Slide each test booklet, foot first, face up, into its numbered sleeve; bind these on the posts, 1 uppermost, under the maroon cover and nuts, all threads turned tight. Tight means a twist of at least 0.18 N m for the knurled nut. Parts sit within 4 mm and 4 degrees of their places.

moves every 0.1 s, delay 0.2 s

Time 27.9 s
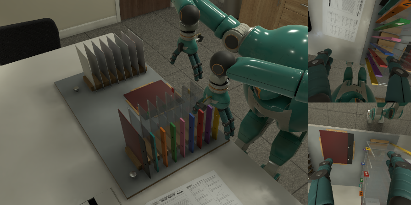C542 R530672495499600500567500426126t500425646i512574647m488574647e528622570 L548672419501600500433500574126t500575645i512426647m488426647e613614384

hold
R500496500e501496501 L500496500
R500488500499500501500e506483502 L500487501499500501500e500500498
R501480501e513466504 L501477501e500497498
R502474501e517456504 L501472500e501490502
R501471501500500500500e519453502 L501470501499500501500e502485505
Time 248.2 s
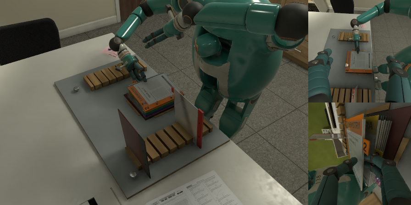C542 R485716531558550436468587539010t500486645i512513646m488514646e489666629 L508640501462570560584500554126t500575645i512426647m488426647e587584420

R490500515i500499500
R486499521
R485495523t500499500m500499500
R487489521500499500500i500500501m500500501
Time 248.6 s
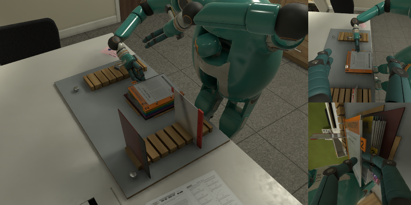C542 R482716534558550436469587539010t500486645i512514646m488513646e490665630 L508640501462570560584500554126t500575645i512426647m488426647e587584420

R492480513498498502500i500501501m500501501
R497474504495498505500
R506475490489496509500e504491507
R514479478484494513500i500501500
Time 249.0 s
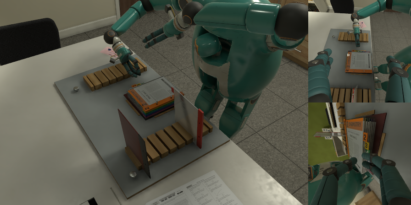C542 R476711543559550436467587537011t500485645i512513646m488513646e491660633 L508640501462570560584500554126t500575645i512426647m488426647e587584420

R519483471481493516500m500501500
R522485467478493518500
R522485466477493519500
R522486466478493518500
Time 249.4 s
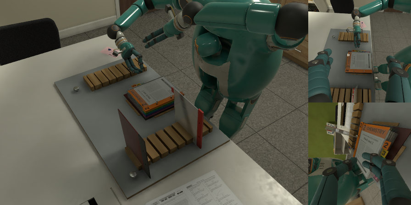C542 R482701535555546430449584515011t500485645i512514646m488514646e493660635 L508640501462570560584500554126t500575645i512426647m488426647e587584420

R522490465479493517500
R523495463480493517500
R525502461481493516500
R525507460482494515500
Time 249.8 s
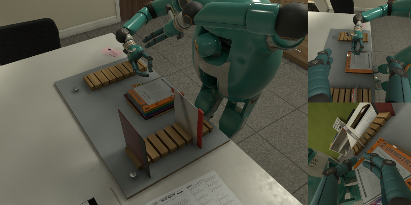C542 R491695519552536423427566482012t500485645i512514646m488514646e496673630 L508640501462570560584500554126t500575645i512426647m488426647e587584420

R526509460482494515500
R526509460483494515500
R524510461484495514500
R522509464485495513500
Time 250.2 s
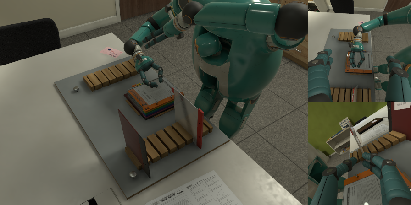C542 R503697501553526419418539459012t500485645i512514646m488514646e499688618 L508640501462570560584500554126t500575645i512426647m488426647e587584420

R517507474489496510500
R510504484493498506500
R505502492496499503500
hold
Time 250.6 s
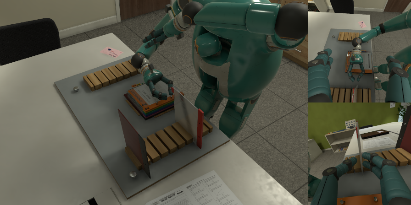C542 R512701486555519419416512446012t500485645i512514646m488514646e503699605 L508640501462570560584500554126t500575645i512426647m488426647e587584420

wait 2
R500500500
hold
R501501498
R503501495
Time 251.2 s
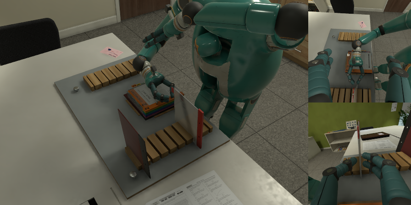C542 R514702484555517418417508445012t500485645i512514646m488514646e504700603 L508640501462570560584500554126t500575645i512426647m488426647e587584420

R507502490
R510503486
R510504485
R509504486t500503500i500496500m500496500
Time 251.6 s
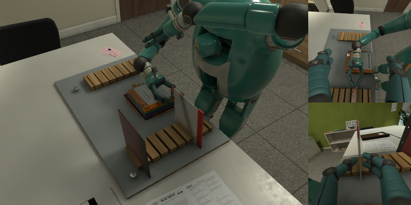C542 R515702481555517419417508445012t500485645i512514646m488514646e504701601 L508640501462570560584500554126t500575645i512426647m488426647e587584420

R507503489t500504500m500495500
R505501493i500495500
Rt500504500i500495500m500495500
R501500499t500499500i500495500m500498500
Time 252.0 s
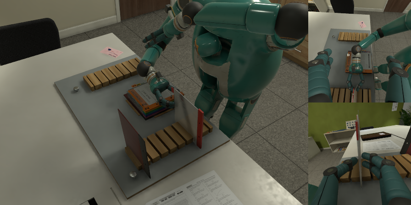C542 R519704475555517419417508445007t500488645i512512646m488512647e504703595 L508640501462570560584500554126t500575645i512426647m488426647e587584420

Rt500505498i500496498m500496498
Rt500516492i500489494m500488494
R499500500t500526485i500483490m500481490
R498499502t500527484i500481490m500480490
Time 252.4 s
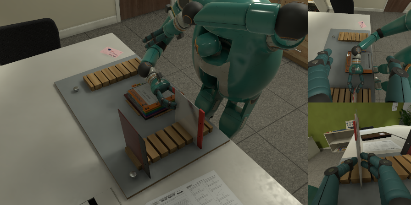C542 R520704474555517418417508445004t500488645i512508647m488509647e504703595 L508640501462570560584500554126t500575645i512426647m488426647e587584420

R496497506i500480490m500480490
R493493511
R489488515
R485480519
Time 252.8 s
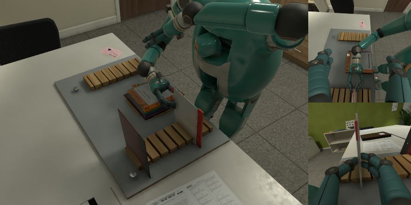C542 R519703476555517418417508445000t500491644i512508646m488508646e504703596 L508640501462570560584500554126t500575645i512426647m488426647e587584420

R482473523
R480469526
R479468529
R477472532
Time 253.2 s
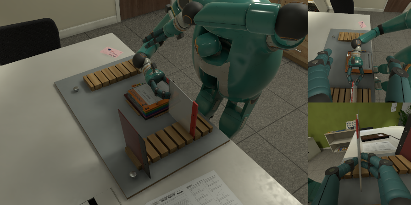C542 R513695484555518418416508446000t500491644i512508646m488508646e500698603 L508640501462570560584500554126t500575645i512426647m488426647e587584420

R475479535
R473487538
R473494540
R475497538501500497500
